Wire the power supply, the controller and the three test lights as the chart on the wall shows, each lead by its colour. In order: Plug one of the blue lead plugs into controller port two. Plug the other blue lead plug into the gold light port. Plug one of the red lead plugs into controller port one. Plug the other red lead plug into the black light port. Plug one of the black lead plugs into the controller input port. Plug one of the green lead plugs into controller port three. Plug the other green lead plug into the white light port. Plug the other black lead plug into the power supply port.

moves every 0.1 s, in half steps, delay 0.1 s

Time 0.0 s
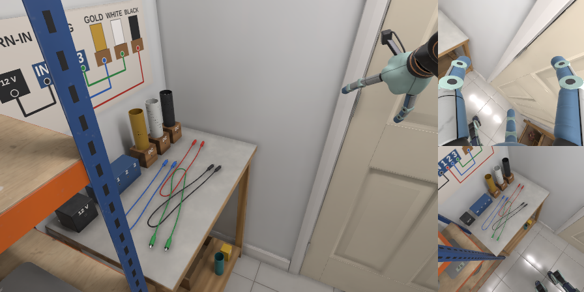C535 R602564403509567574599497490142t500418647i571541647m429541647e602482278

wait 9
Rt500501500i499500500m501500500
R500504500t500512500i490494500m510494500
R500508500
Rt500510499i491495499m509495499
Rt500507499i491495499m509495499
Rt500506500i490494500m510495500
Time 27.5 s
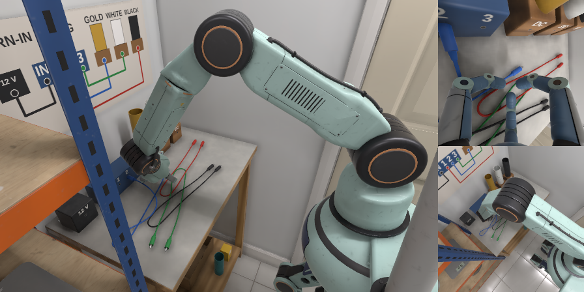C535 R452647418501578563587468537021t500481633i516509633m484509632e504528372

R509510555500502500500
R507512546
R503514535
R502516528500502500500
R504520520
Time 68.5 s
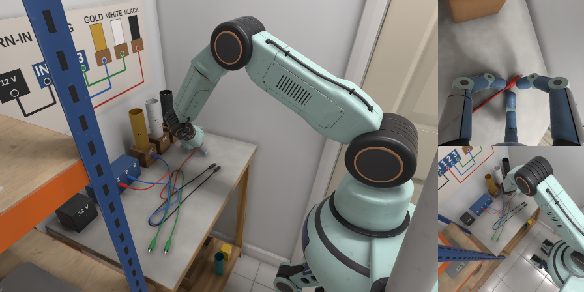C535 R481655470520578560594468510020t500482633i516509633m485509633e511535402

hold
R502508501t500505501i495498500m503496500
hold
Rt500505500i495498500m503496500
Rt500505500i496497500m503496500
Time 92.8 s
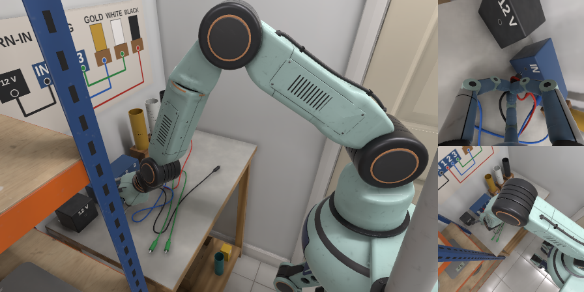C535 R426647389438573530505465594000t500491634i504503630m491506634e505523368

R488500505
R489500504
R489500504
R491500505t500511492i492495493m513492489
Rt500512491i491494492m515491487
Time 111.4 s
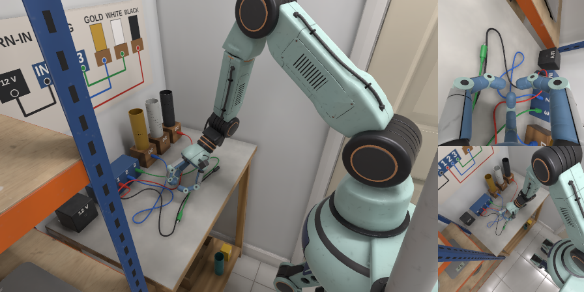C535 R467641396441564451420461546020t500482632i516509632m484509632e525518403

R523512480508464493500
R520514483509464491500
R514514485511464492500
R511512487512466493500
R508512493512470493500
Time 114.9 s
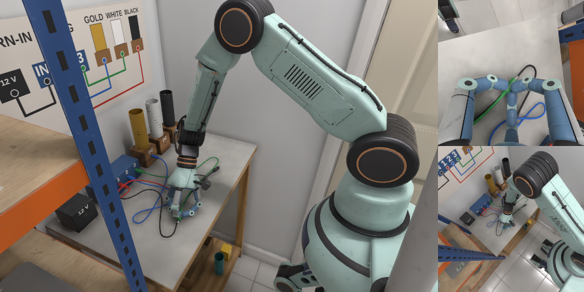C535 R472653377487582445407471479008t500487633i507504630m489508633e514522393

R542498483
R520512492
R504516497t500503498i499500500m502497498
Rt500500499i500500501m499500500
Rt500498500i503502501m497501500
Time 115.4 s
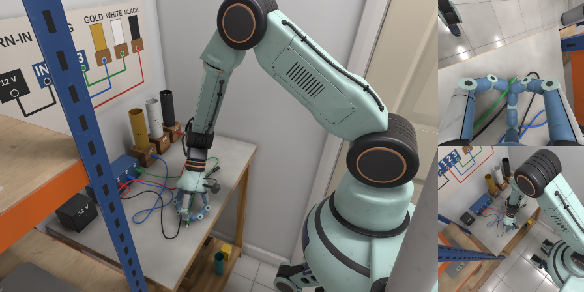C535 R478655375487582445407471480006t500487633i506503629m490509633e515522393

R500500500t500495500i505503501m495502500
Rt500494500i508504501m494502500
Rt500496500i507504502
Rt500499500i505503502m495500501
Ri503502502m495500501
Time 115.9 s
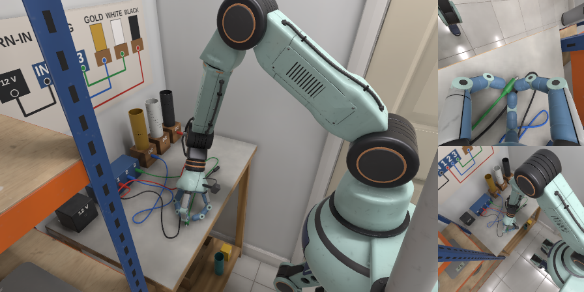C535 R478655375487582445407471479020t500481633i514508631m485511632e515522393

R500494500t500501500i501501501m497499501
R500478500
R505468509498502499500m499499501
R510468525493508501500m501499500
R514476540490512502500m502499500
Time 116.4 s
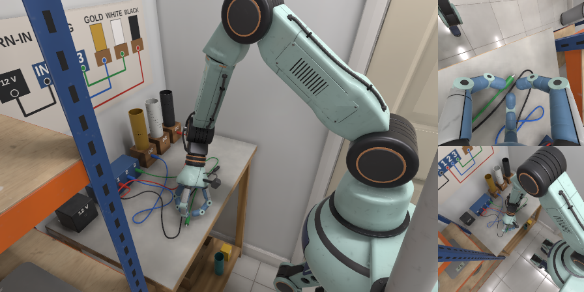C535 R478650376486582444406471481022t500482633i515509632m482510633e517519392

R516488550490512502500
R513496542493510501500m501500500
R507500521i501500501
R504500506
hold
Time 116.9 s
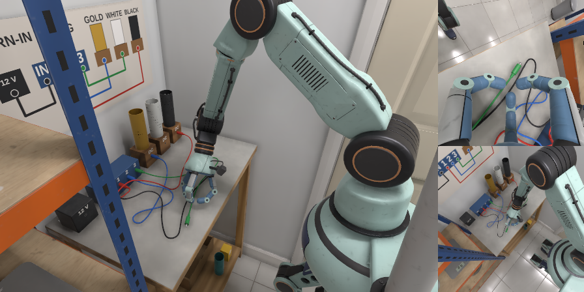C535 R481647386480578441405469491021t500482633i516509632m484509633e522518399

hold
R491506482500494500500
R484512465500490500500
R485518466500488500500
R490522475500488500500
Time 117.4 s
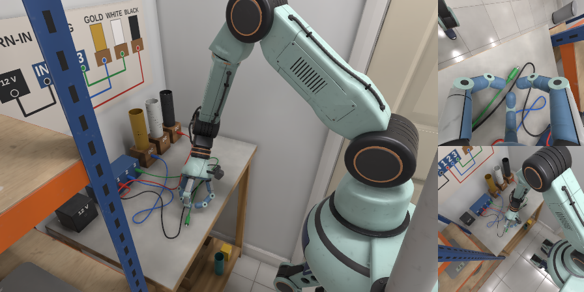C535 R479649381483578440406469486021t500482633i516509633m484509633e520519397

R494524484
R495524491
R497522496
R500518500
R500512500
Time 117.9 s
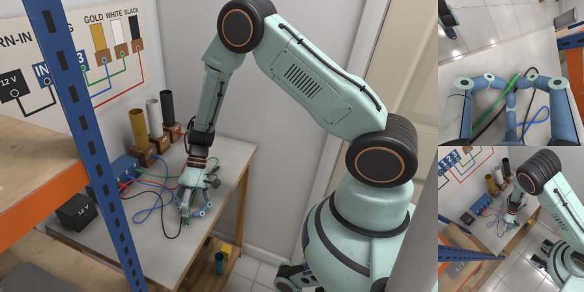C535 R478655378486578439407469482020t500483632i516509633m485510632e515524397

Rt500504501i495498500m503497500
R498512499499498502500
Rt500504501i495498500m503496501
Rt500504501i495497500m503496501
Ri495497500m503496501
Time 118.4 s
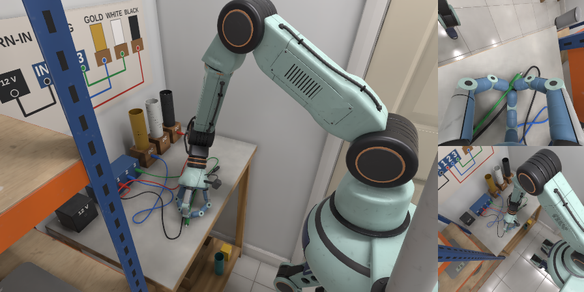C535 R478655378486578439407470481009t500488632i511506633m489508632e515525397

Rt500504500i499499499m503496500
Rt500504501m499499500
Rt500502499i495498498m503497498
Rt500503497i492496496m505495496
Rt500504496m506494495
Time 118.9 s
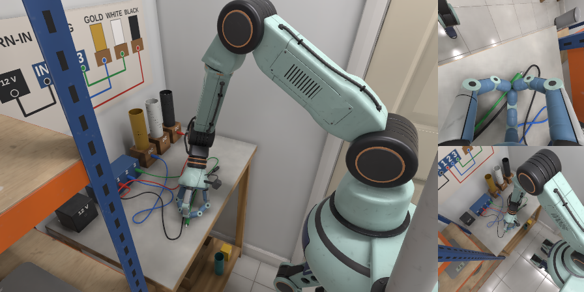C535 R478655378486578439407469481006t500491633i511505632m491507633e515525397

R499504497i491495495m507494495
R499494497t500506496m508494494
R501484498i491496495
R501472498t500507495i493497496m508494493
R500470500i493496496m509493493
R500476500t500508495m510493492
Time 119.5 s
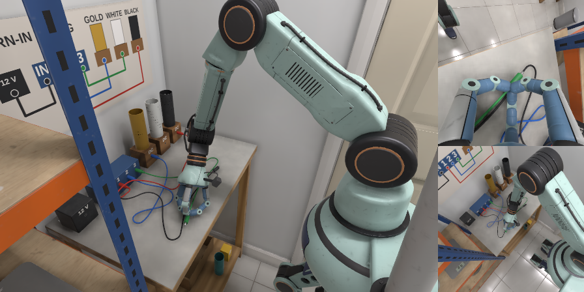C535 R478652378486578439407469482001t500491633i506503630m492506633e517522396

R500486500i493496495
R500494500
hold
hold
hold
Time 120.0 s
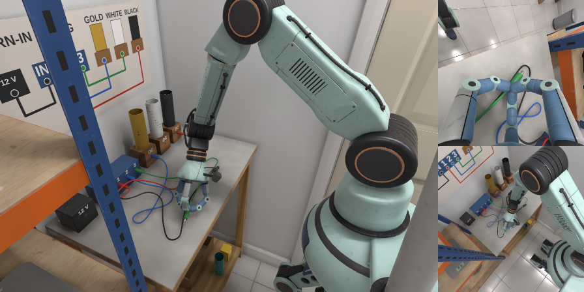C535 R478648378486578439407469482001t500491633i505503630m492507633e518519395

R502498501497508501500
R501494503495516502500
R501490507492522503500
R500486513489526504500
R501486521488530505500
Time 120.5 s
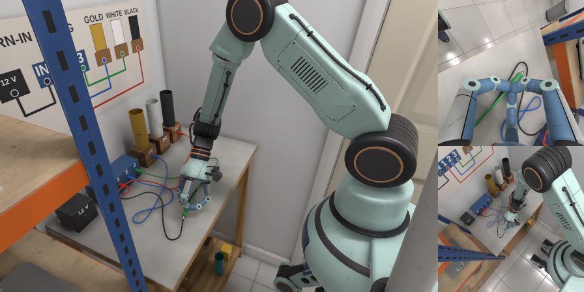C535 R478646379477575438406467495001t500491633i505503630m492507633e520519396

R500486527488532505500
R499486535490532506500
R498486541490534506500
R498488546490534506500
R495488551492534507500
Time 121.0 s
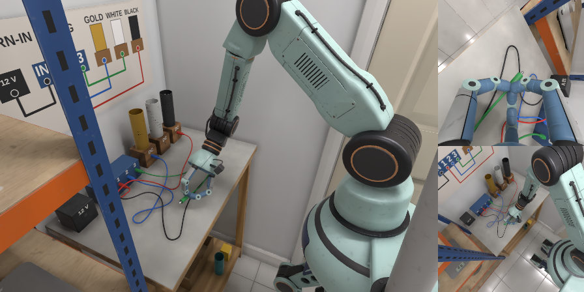C535 R477642390451566443413462531001t500491633i505503630m492507633e527517403

R494490557495534506500
R494490562495534506500
R493494564496534505500
R494496568498536504500
R491498569498536504500t500509494i492495495m511492491
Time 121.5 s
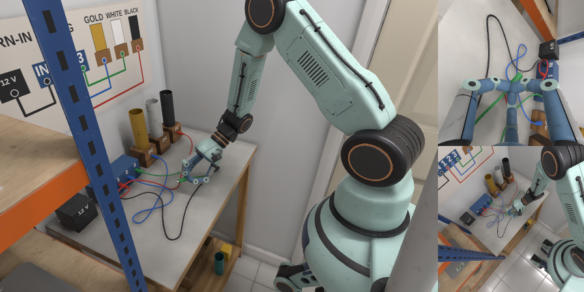C535 R475640407432561459429460559001t500491633i505503630m492507633e532517409

R490500571499536502500t500510493i491494493m512491489
R490502571500536500500t500511492i489494492m514490488
R490502571503536499500i489493491m515490487
R488506570502536496500
R487508567503536495500t500512491i489493491
